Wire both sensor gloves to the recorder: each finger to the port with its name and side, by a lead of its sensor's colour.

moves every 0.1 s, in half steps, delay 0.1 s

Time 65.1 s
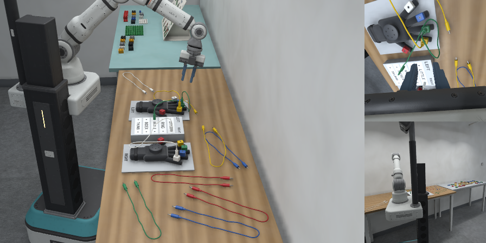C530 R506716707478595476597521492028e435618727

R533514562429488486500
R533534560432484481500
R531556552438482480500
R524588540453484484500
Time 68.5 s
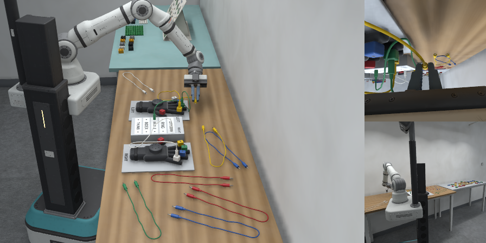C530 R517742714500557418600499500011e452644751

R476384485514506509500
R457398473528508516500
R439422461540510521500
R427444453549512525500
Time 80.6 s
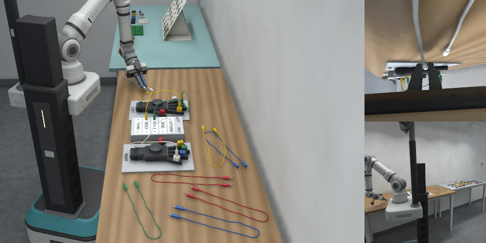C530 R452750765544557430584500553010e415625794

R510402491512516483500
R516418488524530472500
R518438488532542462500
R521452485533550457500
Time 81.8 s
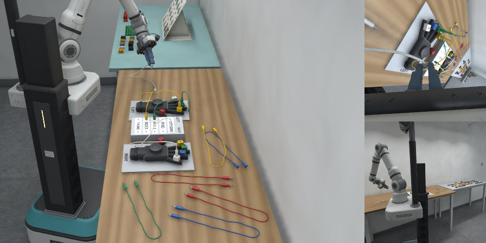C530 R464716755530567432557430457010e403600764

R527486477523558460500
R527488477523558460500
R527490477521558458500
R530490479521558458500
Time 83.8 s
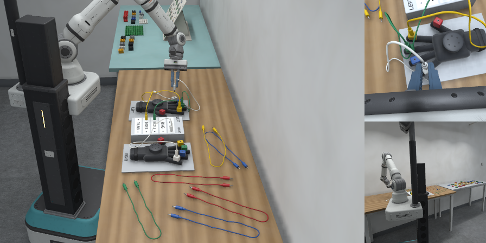C530 R491737732496582442400500507010e434619753

R500504500
hold
R500500500
hold
R498504500
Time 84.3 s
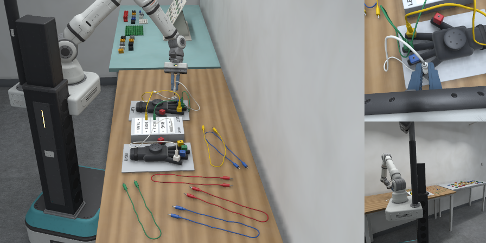C530 R491740732496582442400500507010e435620753

R498508500
R500510500
R500510500
R500510500
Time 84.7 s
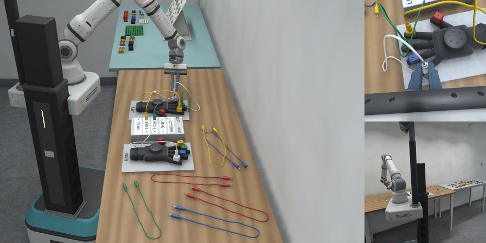C530 R491742732496582442400500507010e436621753

R500510500
R500510500
R500512500
R500512500
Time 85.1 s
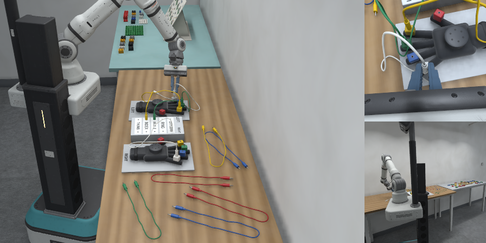C530 R491744732496582442400500507010e437623753

R500514500
R500514500
R500516500
R500518500
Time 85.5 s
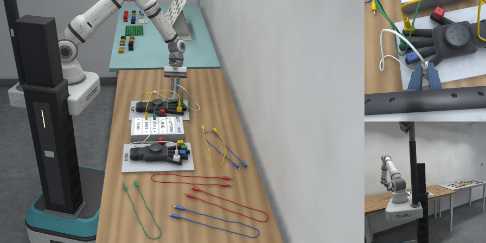C530 R491746732496581442400500507010e438624754

R500518500
R500520500
R500526500
R502502501500500500500
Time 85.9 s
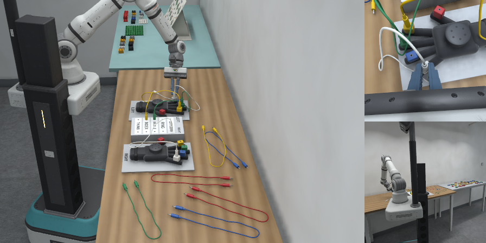C530 R491747732496581441400500507010e439625754

R502498500502500500500
hold
hold
hold
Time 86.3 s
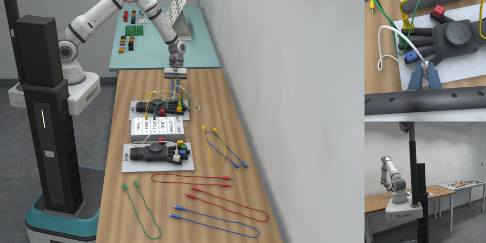C530 R491747732496581442400500507010e439625754

hold
R500498500500500500518
R500498500502498500500
hold
hold
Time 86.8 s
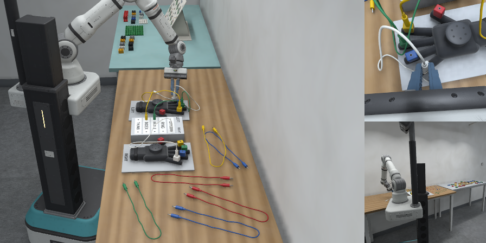C530 R491747732496582442400500507015e439625754

hold
R500490508
R501470520
R501446539
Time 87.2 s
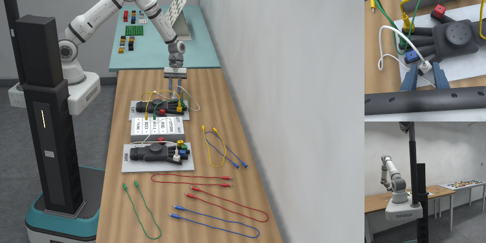C530 R491746733497582443400500506028e438624754

R498426552
R493422557509494514500
R485432551523482538500
R481448541535472551500
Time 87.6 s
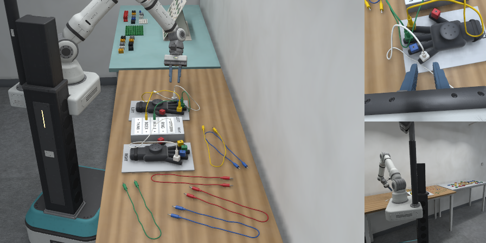C530 R491732743495583444400497504028e431617757

R475462535543470554500
R470472528549470552500
R463480519553470549500
R462494515558472546500
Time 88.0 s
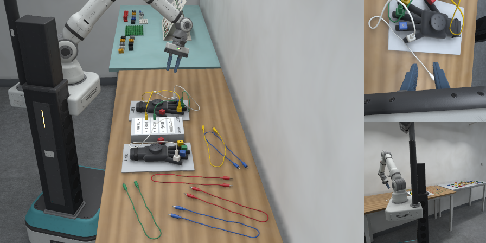C530 R485723751471590467410463477028e430615752

R464508513561476541500
R472520513564478536500
R478526511567480532500
R484528512572482526500
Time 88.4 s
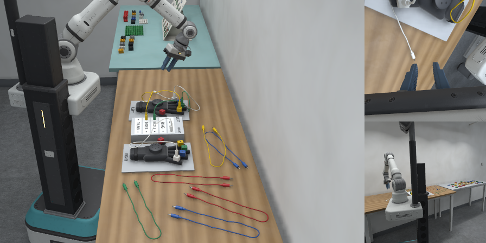C530 R478724754447585500430457443028e435618745

R488530511574486520500
R490540511569490515500
R492554510562494510500
R496570507545498506500
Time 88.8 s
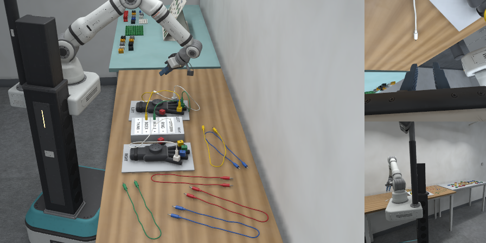C530 R475731757434567534443484420028e445629736

R499580502
R498572500504500499500
R498554500
R500530500
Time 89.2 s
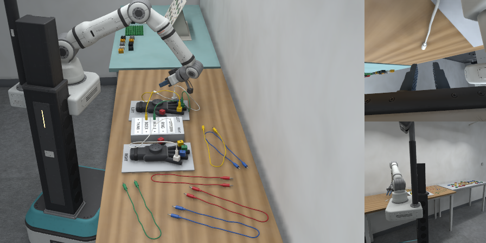C530 R474746758432557546444500417028e453643733

R500512500
hold
hold
hold
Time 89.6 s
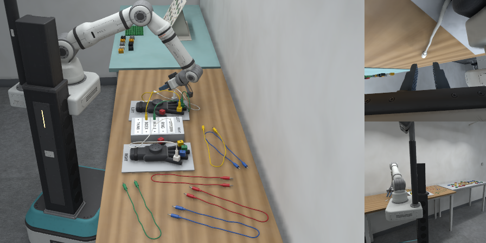C530 R474750758432557546444500417028e454646733

hold
hold
hold
R486510509500488500500
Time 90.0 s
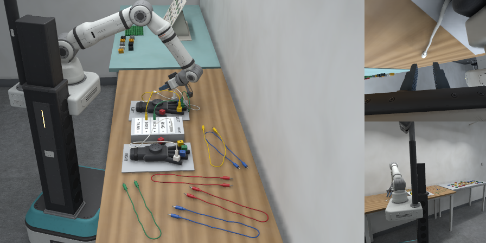C530 R474750758432557546444500417028e454646733

R472522519500476500500
R463528527500470502500
R462528523500470502500
R471526515500480500500
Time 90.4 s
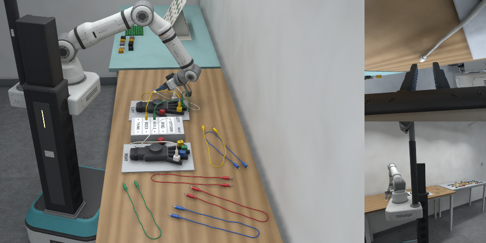C530 R469755762425557534459499409028e455647739

R482522510
R491516504
R496510501500500500472
hold
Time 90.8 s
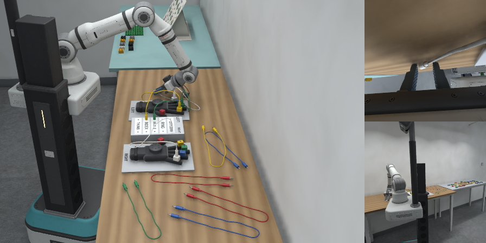C530 R465759764423557529464499407028e456650743

R500502500
hold
hold
hold
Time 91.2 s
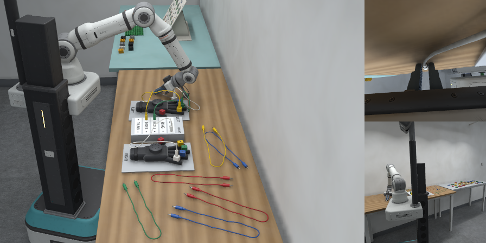C530 R465759764423557529464499407011e456650743

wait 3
R500498500
R500480500
R500454500
R500424498
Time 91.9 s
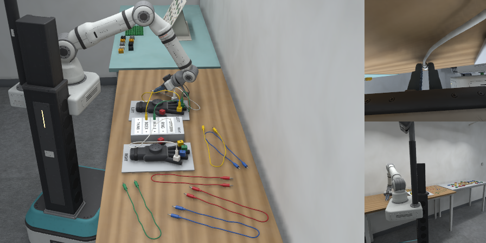C530 R465757764423557529464499407011e455649743

R500400498502500500500
R502384491505498497500
R504378483510498491500
R510390465524494478500
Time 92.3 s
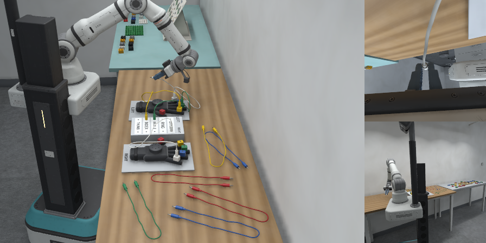C530 R465735762425559530465503406011e448634742

R516410447538488462500
R522434429545486455500
R524454420546484450500
R527472415543482449500
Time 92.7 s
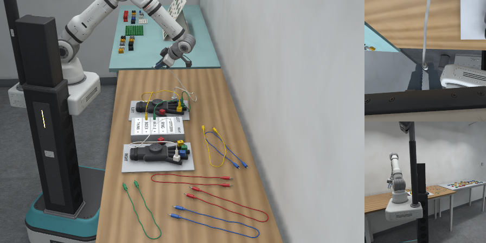C530 R469717750440568542478537410011e435618732

R526484412541478445500
R526490412536476442500
R525492414529474440500
R525492414525470439500
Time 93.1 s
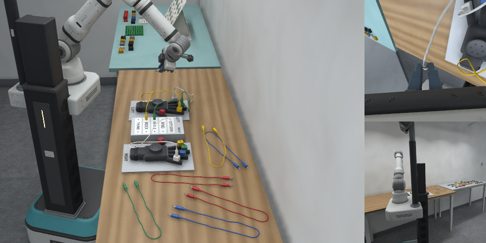C530 R474714731462574555513563424011e427612720

R525492414520468438500
R527492414514466435500
R525492412507466435500
R526492410501466436500
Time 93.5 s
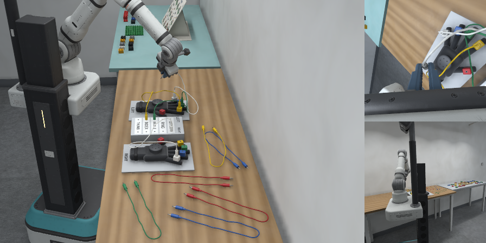C530 R479712712485579559559555441010e421610711

R527498405498464439500
R526514401495464442500
R524536402493464446500
R522568417494466456500
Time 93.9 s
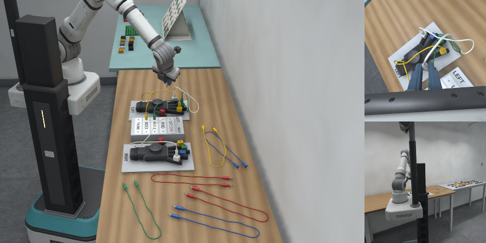C530 R484713692506582556589521460010e417611702

R514596439495470468500
R509602467498482484500
R503590487
R499566496
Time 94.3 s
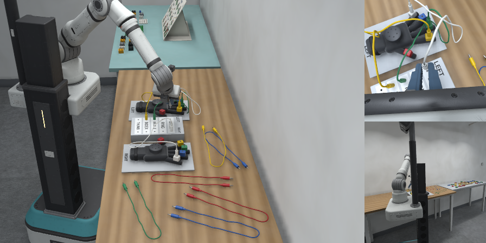C530 R487733680511582557597503477010e423622691

R498544500
R499522502
R500508502
hold
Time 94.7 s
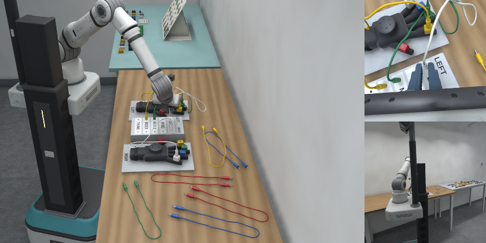C530 R487741680512582556597502477010e427628688

hold
hold
R500502500
R500506498
R500510498
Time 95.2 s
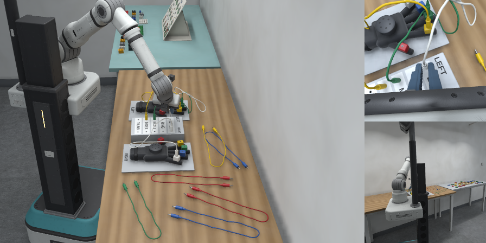C530 R487741680512582556597502477010e427628688

R500512500
R500512500
R500510500
R500510500
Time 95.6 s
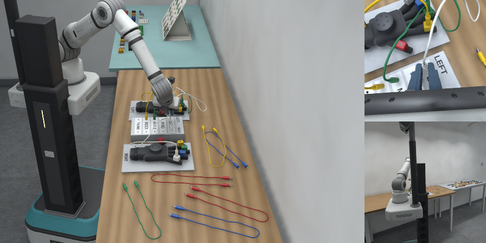C530 R487744680512582556597502477010e428629687

R500510502
R500512500
R500514500
R500514500
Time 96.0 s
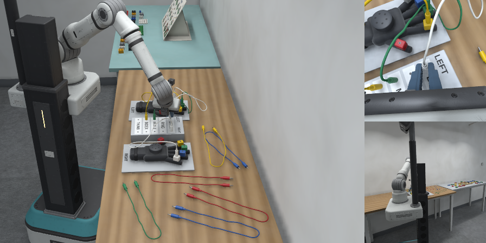C530 R487746680512582557597502477010e429631686

R500514500
R500518500
R500520500
R500520500
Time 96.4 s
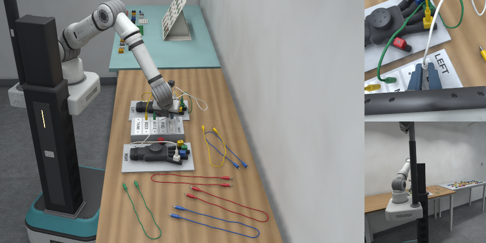C530 R487747680512581557597502477011e429632686

R500524500
R500528500496500501500
R500530502
R502500500498500500500
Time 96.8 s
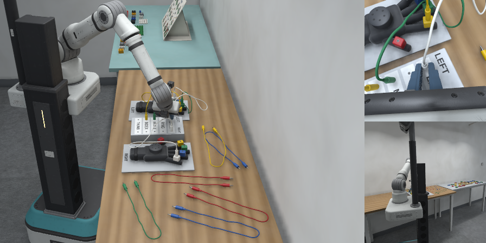C530 R487749680513581557597501477012e430633685

hold
R502494500498500500500
hold
hold
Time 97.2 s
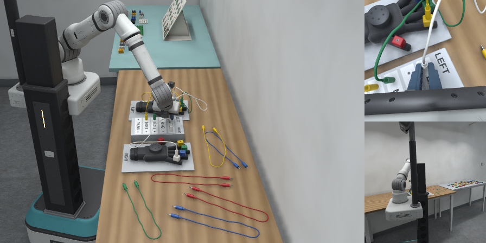C530 R487749680512582556597502477011e430633685

hold
R500502502500500500500
R500510502
hold
R500510502498502500517
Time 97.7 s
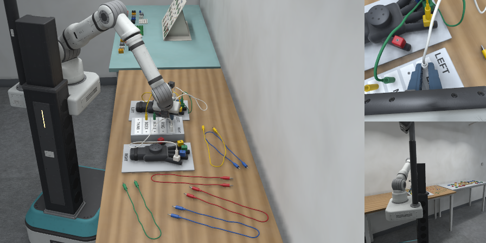C530 R487749680512582556597502477011e430633685

R500510502498502500500
hold
hold
hold
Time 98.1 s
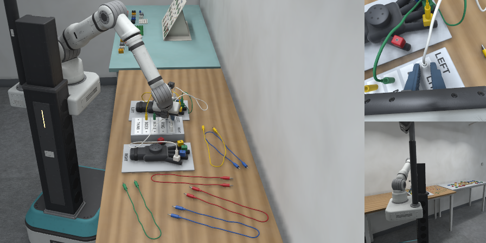C530 R486750680512582556597502477024e430633685

hold
R502504500
R500490490
R497474478
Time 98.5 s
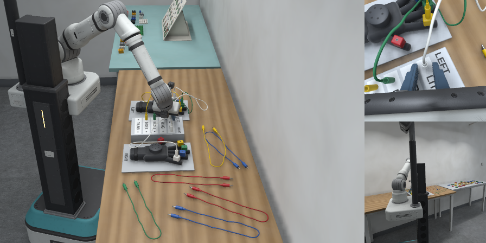C530 R487750680512582556597502476027e430633685

R492450465
R489432455
R490418449
R490410447
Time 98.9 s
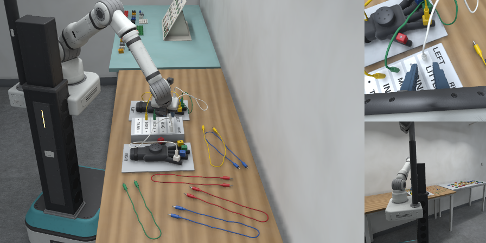C530 R485740673512582556597502476028e426629684

R491402455
R495400468
R496416482
R498438492
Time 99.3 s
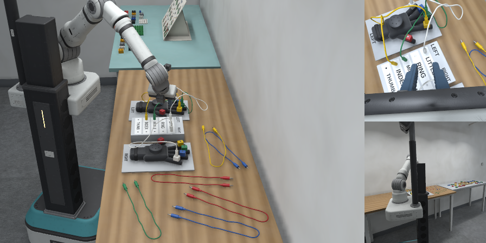C530 R483719664512582556597502476028e418622685

R500468498
R500490500
hold
hold
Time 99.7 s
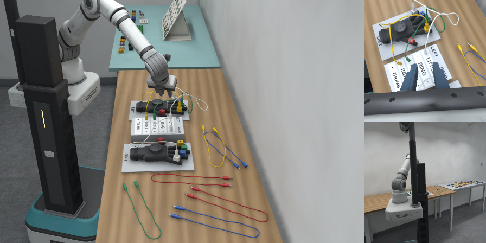C530 R483711662512582556597502476028e416619686

hold
B497500501
B494500502
B491500503
B488500505
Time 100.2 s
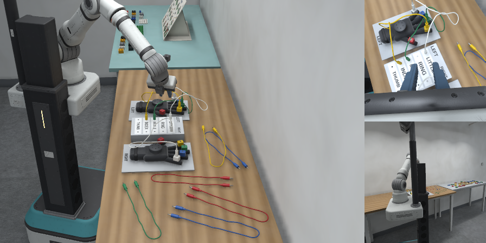C530 R483711661512582556597502476028e416619685

B484500507
B481500509
B478499511
B475499512
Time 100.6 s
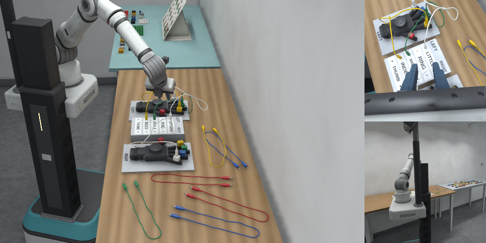C530 R481711656512582556597502477028e415619679

B472499511
B470498511
B467498511
B465498510
